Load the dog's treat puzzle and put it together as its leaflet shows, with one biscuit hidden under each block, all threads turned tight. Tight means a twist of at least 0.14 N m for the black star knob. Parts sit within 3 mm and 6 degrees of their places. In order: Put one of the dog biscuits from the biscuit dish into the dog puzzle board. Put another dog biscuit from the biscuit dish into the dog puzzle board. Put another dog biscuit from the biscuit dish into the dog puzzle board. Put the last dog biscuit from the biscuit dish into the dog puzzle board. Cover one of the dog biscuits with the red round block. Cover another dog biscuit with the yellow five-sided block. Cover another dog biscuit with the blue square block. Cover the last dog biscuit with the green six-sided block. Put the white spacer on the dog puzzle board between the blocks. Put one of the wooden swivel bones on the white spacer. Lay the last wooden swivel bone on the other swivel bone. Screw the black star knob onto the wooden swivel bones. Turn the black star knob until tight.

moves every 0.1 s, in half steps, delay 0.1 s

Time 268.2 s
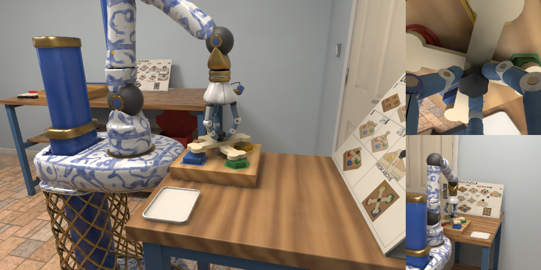C518 R511559432500600500515500401028t500479646i521507646m483514646e444453454

R500498500500606500500i481501493m510484493
R499498498500580500500i481503493m509481492
R497498499500552500500i482504494m507478493
R496498501500540500500i483505494m506476492
R497500503498538501500
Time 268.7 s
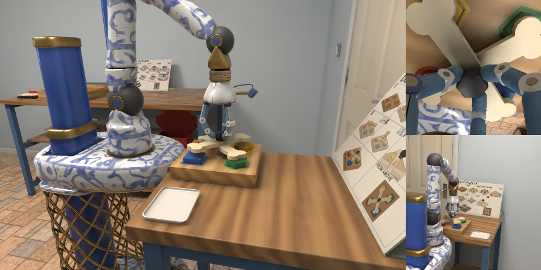C518 R511559432500600500445501416027t500478646i518507645m485517646e444453454

R500500500500496500500
hold
Ri488498496
hold
Ri491496496
R500500500
hold
Ri492495496
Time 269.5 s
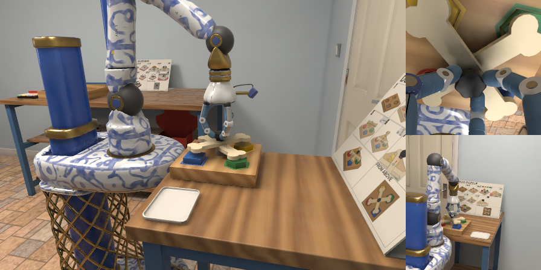C518 R511559431501600500444501417027t500477646i514512645m484515646e444453454

hold
R500500500
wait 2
Ri493495497m508480492
hold
Rt500507498i497498499m506492497
Rt500501500i500501500m501500500
Rt500499500i501501500m499500500
Rt500498500i501501500m498500500
Rt500498500i502501500m497500500
Rt500497500i502501500m497500500
Rt500494500i508503501m492501500
Rt500496500i509503501m493500500
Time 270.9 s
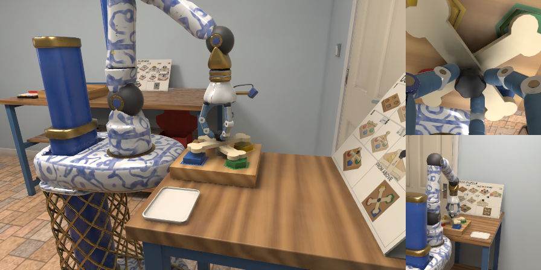C518 R511559431500600500444501417033t500473647i516513646m481517647e445453454

Ri508502501m494499500
Ri505501500
hold
hold
R501490502i501500500
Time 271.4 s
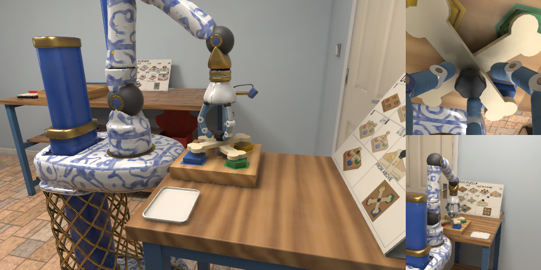C518 R511559431500600500444501417045t500469647i526516646m474516647e445453454

R499472503
R493444504
R485414507
R474396510
R462394512
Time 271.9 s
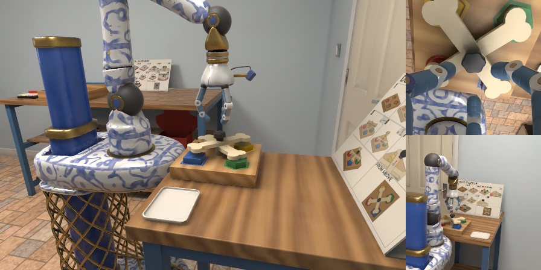C518 R508541433501600500444501417046t500469647i527516646m474516647e433453457

R462410512
R471438509
R485464505
R494486500
hold
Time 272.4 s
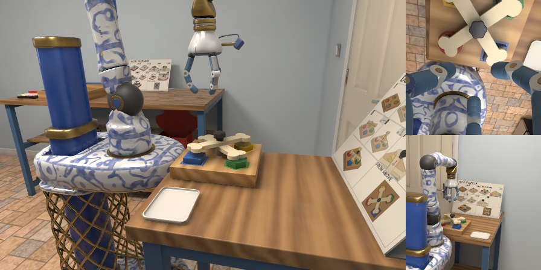C518 R501526435501600500444501417046t500469647i527516646m474516647e423454459

hold
hold
hold
hold
hold
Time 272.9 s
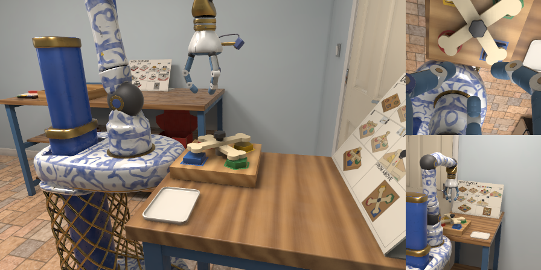C518 R501526435500600500444501417046t500469647i527516646m474516647e424454459

hold
hold
hold
hold
hold
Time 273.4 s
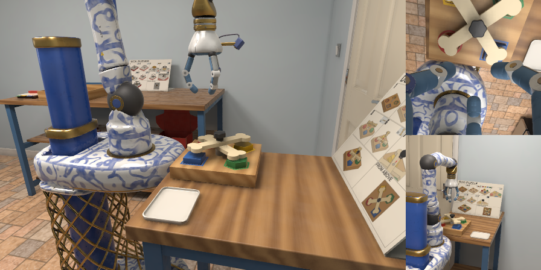C518 R501526435500600500444501417046t500469647i527516646m474516647e424454459

done
